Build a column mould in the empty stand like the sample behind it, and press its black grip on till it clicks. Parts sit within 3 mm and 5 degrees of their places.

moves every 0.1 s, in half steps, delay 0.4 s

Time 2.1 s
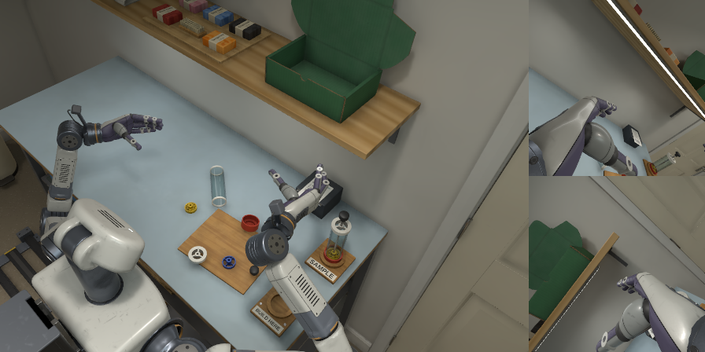C547 R527688427484500599599502516096t515488623i521606624m504606625r487607622l472604602e552739328 L422718491592514464463502407096t515512623i521394624m504394625r487393622l472396602e342787458

hold
R495490495
R487476486
R475454474
R465436463
R460424456
R460422456
R465434463
R475452474
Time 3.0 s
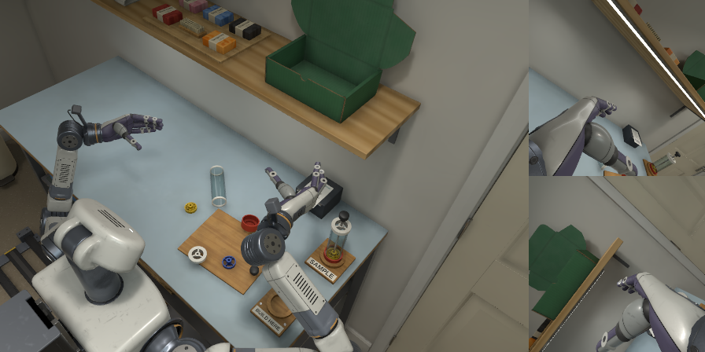C547 R524682423484500599599502516096t515488623i521606624m504606625r487607622l472604602e552736329 L422718491592514464463502407096t515512623i521394624m504394625r487393622l472396602e342787458

R485472484
hold
R500498498
hold
hold
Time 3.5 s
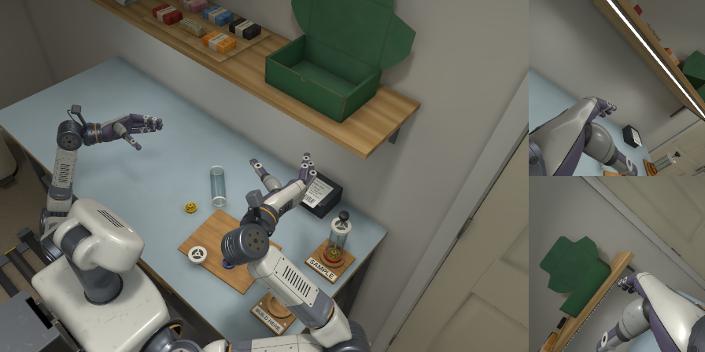C547 R515666414484500599599502516096t515488623i521606624m504606625r487607622l472604602e551722333 L422718491592514464463502407096t515512623i521394624m504394625r487393622l472396602e342787458

R500500500
R500494500e500494500 L500494500e500494500
R500484500e500484500 L500484500e500484500
R500472500e500472500 L500472500e500472500
R500462500e500462500 L500462500e500462500
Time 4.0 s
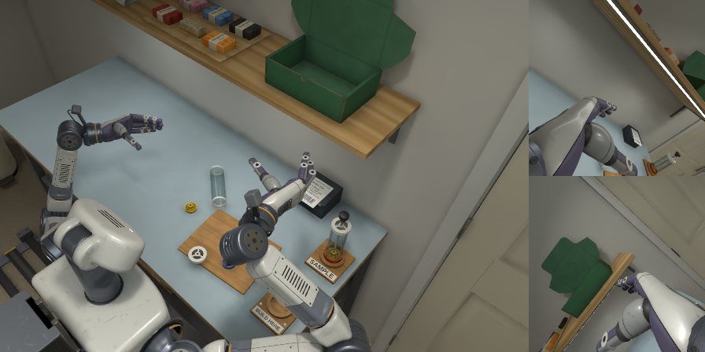C547 R515665414484500599599502516096t515488623i521606624m504606625r487607622l472604602e550721334 L422718491592514464463502407096t515512623i521394624m504394625r487393622l472396602e342787458

R500454500e500454502 L500454500e498454502
R500444500e499448504 L500444500e497446507
R500448500e498450502 L500448500e499448504
R500450500e500452502 L500450500e500452502
R500454500e500454500 L500454500e500454498
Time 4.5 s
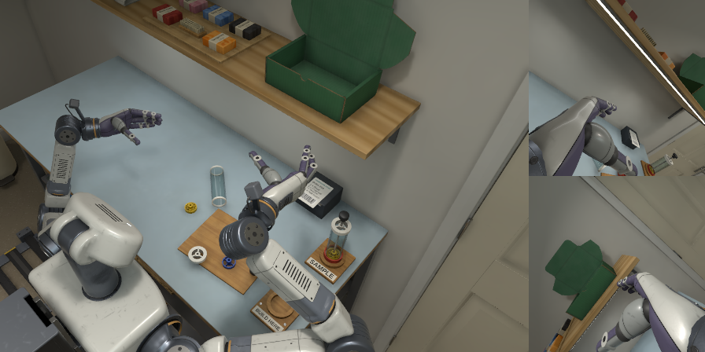C547 R515659414484500599599502516096t515488623i521606624m504606625r487607622l472604602e550716334 L422712491592514464463502407096t515512623i521394624m504394625r487393622l472396602e342782459

R500454500e500452500 L500454500e500454500
R500454500e500454500 L500454500e500454500
R500456500e500456500 L500456500e502456500
R500454500e500454500 L500456500e500456500
R500458500e500456498 L500458500e500458498
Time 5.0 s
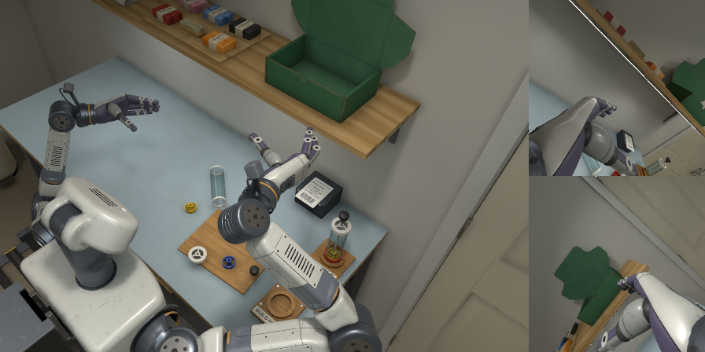C547 R515646414484500599599502516096t515488623i521606624m504606625r487607622l472604602e550703334 L422699491592514464463502407096t515512623i521394624m504394625r487393622l472396602e342769459

R500454500e500454500 L500454500e500454500
R500454500e500454500 L500454500e500454500
R500454500e500454500 L500454500e500454500
R500456500e500454500 L500454500e500454500
R500456500e500454500 L500456500e500456498
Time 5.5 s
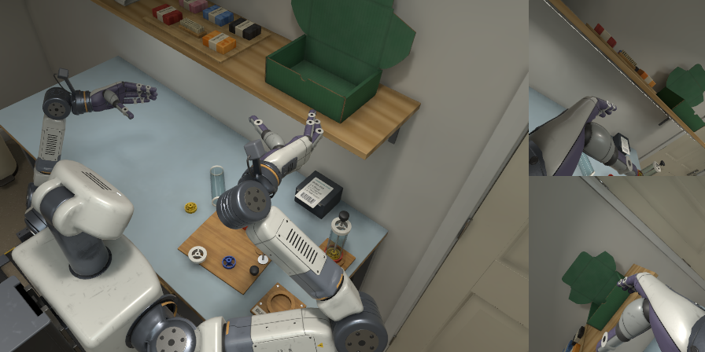C547 R515635414484500599599502516096t515488623i521606624m504606625r487607622l472604602e550692334 L422688491592514464463502407096t515512623i521394624m504394625r487393622l472396602e342758459

R500456500e500456500 L500456498e500456500
R500458500e500458500 L500458500e500458500
R500456500e500456500 L500456500e500456500
R500456500e500456500 L500456500e502456500
R500456500e500456500 L500458500e502458498
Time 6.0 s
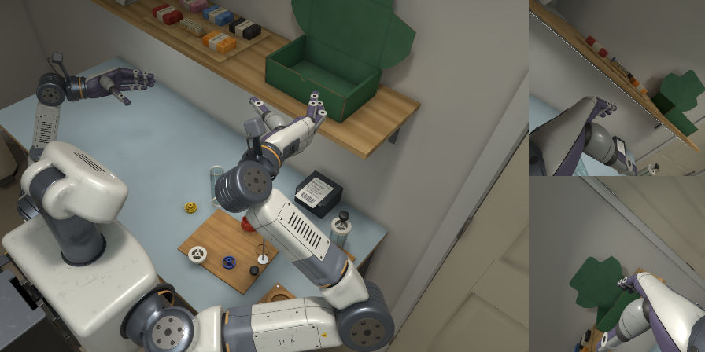C547 R515623414484500599599502516096t515488623i521606624m504606625r487607622l472604602e550681334 L422677491592514464463502407096t515512623i521394624m504394625r487393622l472396602e342746459

R500464500e502462498 L500464500e503464495
R500474500e501468496 L500472500e503470491
R500486500 L500486500
hold
hold
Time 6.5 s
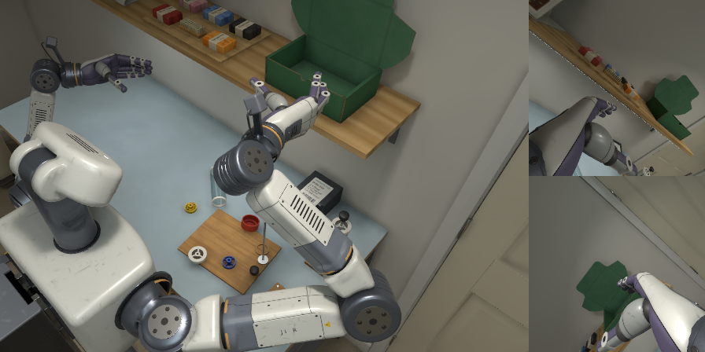C547 R515613414484500599599502516096t515488623i521606624m504606625r487607622l472604602e550670334 L422666491592514464463502407096t515512623i521394624m504394625r487393622l472396602e342736459

hold
L500498500
R500500500
hold
Li499500500m500507500r500502500
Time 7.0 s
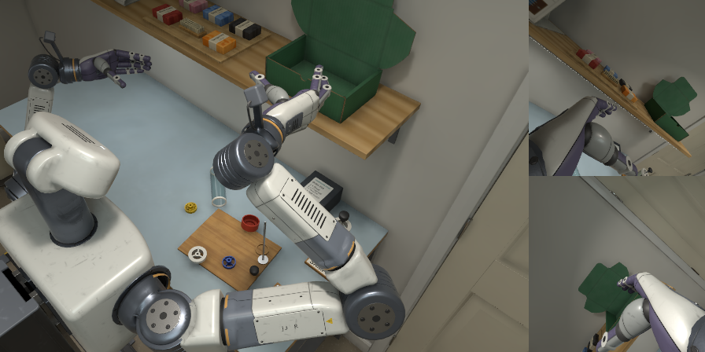C547 R515610414484500599599502516096t515488623i521606624m504606625r487607622l472604602e550666334 L422663491592514464463502407096t515512623i521394624m504394625r487393622l472396602e342732458

Li497500500m500533494r500520501l501508504
Li495500500m501555473r501551487l503537506
Li495500500m502551457r502562458l507561486
Lm502528461r502542447l506553460
Lm501509478r502516462l505527456
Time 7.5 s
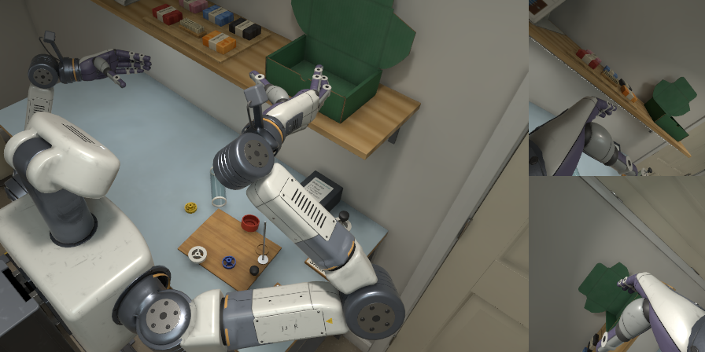C547 R515610414484500599599502516096t515488623i521606624m504606625r487607622l472604602e550666334 L422663491592514464463502407096t515512623i521394624m504398625r487395622l472396602e342732458

Lm501503492r501502486l501504474
Lm500500494r500500498l500500491
Lr500500498
Lt500498501i500504501r500499496l500500496
L507510505500498502500t500488502i500510502
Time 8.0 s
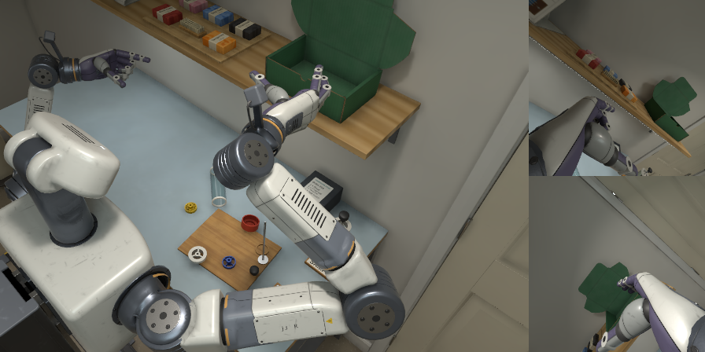C547 R515610414484500599599502516096t515488623i521606624m504606625r487607622l472604602e550666334 L422663491592514464463502407072t515512623i515395624m506457579r490460570l479462567e342732458

L518524513499496504500t500488501i500510501
L535546525497492509500t500494501i500507501
L548564534496488513500i500503500
L559578539496486515500
L564582540497486517500t500501499
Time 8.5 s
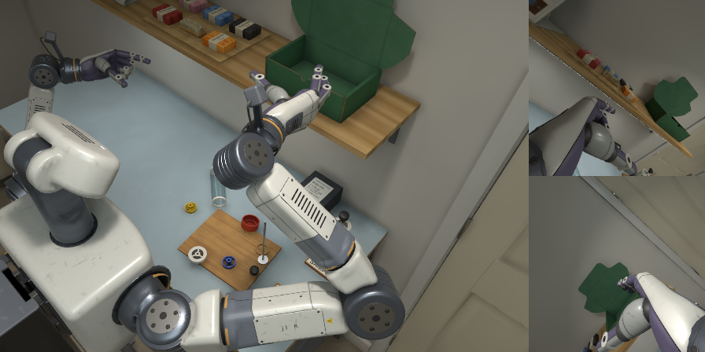C547 R515610414484500599599502516096t515488623i521606624m504606625r487607622l472604602e550666334 L422664492592515465464502407063t515507624i515402625m506456574r490460566l479461560e342732458

L565586534497486517500t500498499
L568588527497484517500
L570592516496484515500t499500500i500502500
L570590508496486515500t499500500i499500500
L571590500496486515500t500499500i500499500
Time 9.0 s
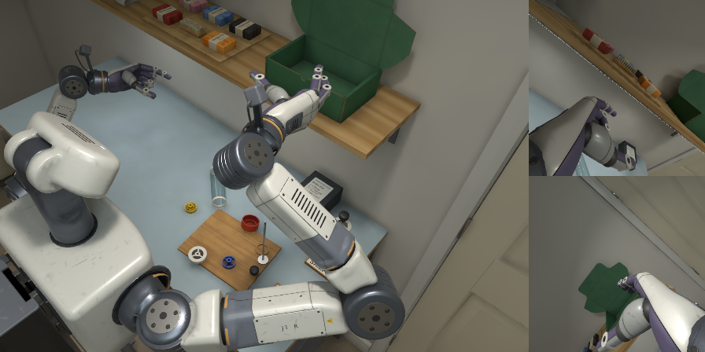C547 R515610414484500599599502516096t515488623i521606624m504606625r487607622l472604602e550666334 L436682501593525473473495404056t515503625i515407625m506456574r490460566l479461560e342734457

L570590496496486515500i500499500
L569592490496488513500
L568592484496488513500
L567592474496488515500
L563590465498486514500
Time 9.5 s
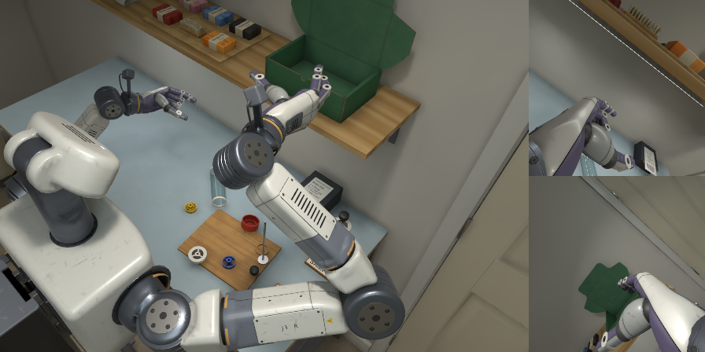C547 R515610414484500599599502516096t515488623i521606624m504606625r487607622l472604602e550666334 L453705504592536483486489402054t515500625i515407625m506456574r490460566l479461560e347737457

L559588455498486514500
L554588446496486515500
L550586439496486515500
L547584433496486515500
L541582430497486517500
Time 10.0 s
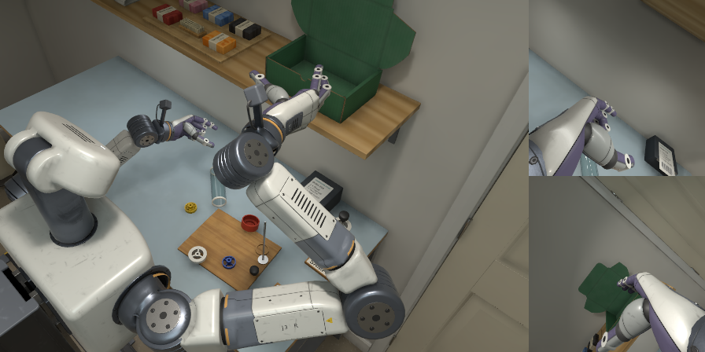C547 R515610414484500599599502516096t515488623i521606624m504606625r487607622l472604602e550666334 L469728499588546492498486401054t515500624i515407625m506456574r490460566l479461560e361748452

L536582425497486517500
L527578418497484519500e535526433
L517576412495484519500e531522432
L508566413495484519500e519514456
L504562414495484519500e510504488
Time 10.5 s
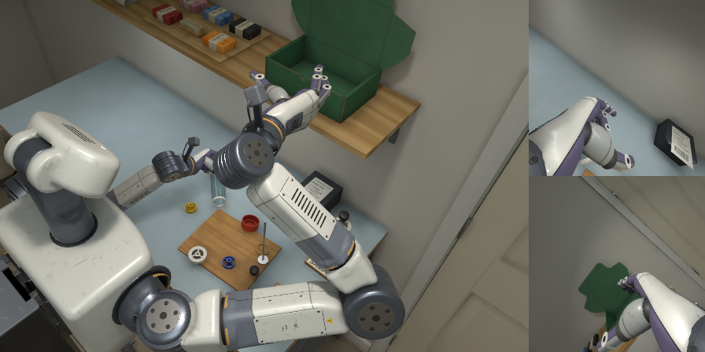C547 R515610414484500599599502516096t515488623i521606624m504606625r487607622l472604602e550666334 L481750483582557500512483402054t515500624i515407625m506456574r490460566l479461560e374759437

L500550431497486517500e507498503
L498538452498490511500e507498505
L500520474497494507500e505500505
L500508490
hold
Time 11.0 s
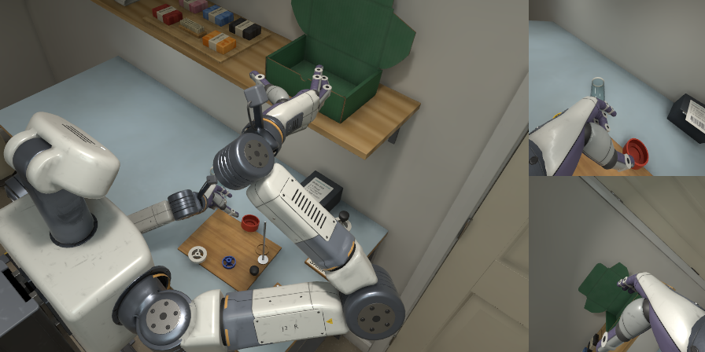C547 R515610414484500599599502516096t515488623i521606624m504606625r487607622l472604602e550666334 L484767462571570509528483405054t515500624i515407625m506456574r490460566l479461560e381763424

hold
L500500500
hold
hold
L510508500
